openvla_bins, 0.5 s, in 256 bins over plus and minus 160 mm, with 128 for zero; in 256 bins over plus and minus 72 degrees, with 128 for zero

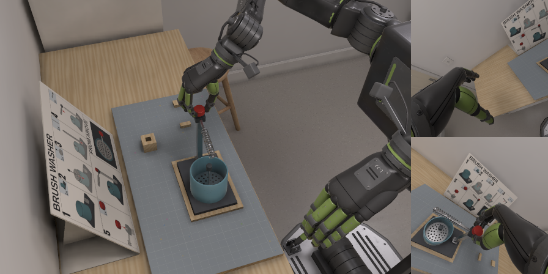R -15 -69 1067, -3 68 74, -96 20 -22, 19, tips 15 28 124, 25 61 126, 5 64 125, -10 43 56, -22 41 51. L 218 127 705, 0 67 75, 93 -28 25, 96, tips 15 12 123, 21 -106 124, 4 -106 125, -13 -107 122, -28 -104 102. Camera 1010, 0 -67 -75

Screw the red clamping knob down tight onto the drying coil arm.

128 128 128 128 170 176 13 128 128 128 128 128 128 128 128 128 128 128 128 128 128 128 128 129 128 128 128 128 255 128 128 128 128 128 128 128 128 128 128 128 128 128 128 128
